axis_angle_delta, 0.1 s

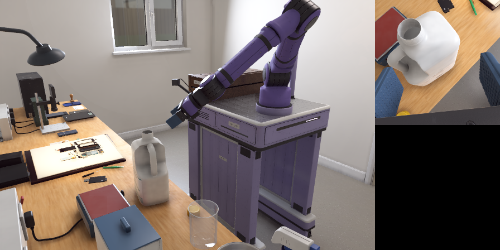R 331 -748 311, -51 -59 -63, -78 62 6, 94. Camera 1232 -1251 634, -80 50 -32, 54 84 -2

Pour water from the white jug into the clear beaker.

position: 2.0 -2.7 1.2; rotation: -0.57 0.03 0.82 6.7
